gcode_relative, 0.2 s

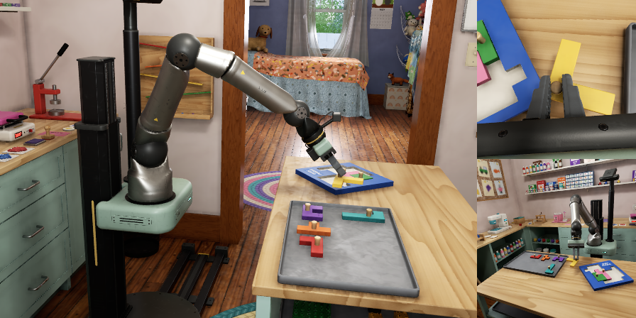R 644 -22 87, 63 13 -77, 20 -98 0, 13. Base. Camera 564 -1468 524, -15 95 -28, 99 16 3

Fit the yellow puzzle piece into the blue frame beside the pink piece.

G91 G1 X-12.5 Y34.9 Z-0.1 A-0.1 B0.0 C8.4 S0.0
